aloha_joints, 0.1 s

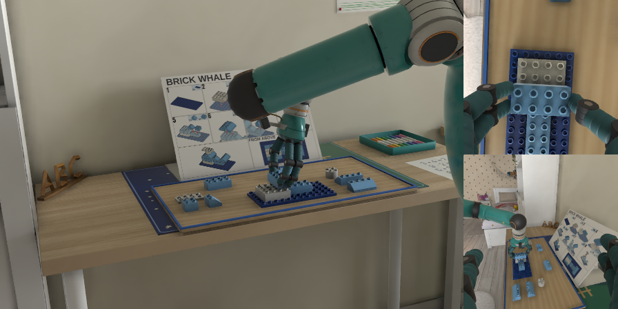R joints 27 58 6 134 107 -46 61, 397 -116 1122, 33 94 -12, 94 -32 6, 126, tips 0 -75 146, 12 74 147, -12 74 147. L joints 53 62 -46 111 -122 103 48, 429 326 805, 2 29 -96, 100 -9 -1, 57, tips 0 37 145, 12 -37 146, -12 -37 146. Torso joints 455. Base. Camera -735 942 1228, 89 -38 -27, -41 -91 -5
[0.924, 1.089, -0.809, 1.944, -2.137, 1.794, 0.838, 0.45, 0.000, 0.037, 0.145, 0.012, -0.037, 0.146, -0.012, -0.037, 0.146, 0.472, 1.010, 0.109, 2.338, 1.874, -0.806, 1.072, 1.00, 0.000, -0.075, 0.146, 0.012, 0.074, 0.147, -0.012, 0.074, 0.147, 0.455, 0.000, 0.000, 0.000]

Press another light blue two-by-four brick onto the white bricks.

[0.935, 1.094, -0.845, 1.932, -2.133, 1.764, 0.845, 0.34, 0.000, 0.010, 0.137, 0.012, -0.015, 0.142, -0.012, -0.015, 0.141, 0.471, 1.008, 0.107, 2.337, 1.874, -0.807, 1.070, 1.00, 0.000, -0.075, 0.146, 0.012, 0.074, 0.147, -0.012, 0.074, 0.147, 0.455, 0.000, 0.000, 0.000]
